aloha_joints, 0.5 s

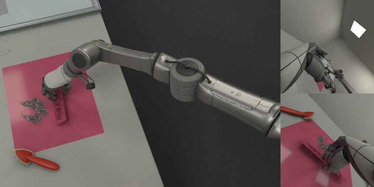R joints 72 29 -64 21 -70 47 121, 879 -190 773, 14 -6 -99, 69 72 6, 20, tips 15 29 135, 25 65 135, 7 65 135, -12 66 132. L joints -1 16 9 120 -93 39 -145, 525 174 961, 27 -95 16, -95 -29 -10, 104, tips 9 10 133, 25 -112 135, 7 -113 135, -11 -113 131. Torso joints 592. Camera 363 243 1871, 20 -45 -87, -89 -45 3
[-0.018, 0.271, 0.156, 2.089, -1.626, 0.678, -2.529, 1.00, 0.009, 0.010, 0.133, 0.025, -0.112, 0.135, 0.007, -0.113, 0.135, -0.011, -0.113, 0.131, 1.253, 0.510, -1.115, 0.362, -1.229, 0.816, 2.119, 0.19, 0.015, 0.029, 0.135, 0.025, 0.065, 0.135, 0.007, 0.065, 0.135, -0.012, 0.066, 0.132, 0.592]

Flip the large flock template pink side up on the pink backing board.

[-0.018, 0.271, 0.157, 2.089, -1.625, 0.678, -2.529, 1.00, 0.009, 0.010, 0.133, 0.025, -0.112, 0.135, 0.007, -0.113, 0.135, -0.011, -0.113, 0.131, 1.254, 0.510, -1.116, 0.361, -1.229, 0.817, 2.114, 0.13, 0.016, 0.036, 0.134, 0.025, 0.065, 0.135, 0.007, 0.066, 0.136, -0.011, 0.066, 0.132, 0.592]
